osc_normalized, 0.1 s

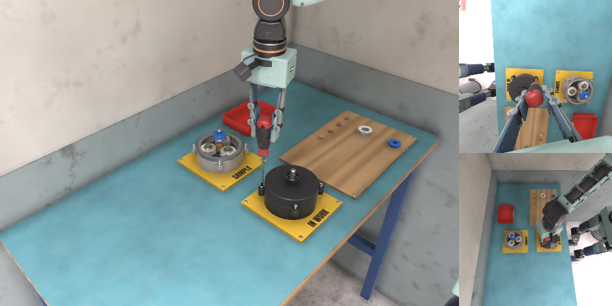R 543 141 1093, 0 0 -100, 95 31 0, 32. Base. Camera 83 720 1583, 56 -57 -60, -72 -70 -1

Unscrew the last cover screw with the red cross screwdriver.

[0.002, -0.006, 0.000, 0.010, 0.003, 0.335, 1.00, 0.000, 0.000, 0.000]
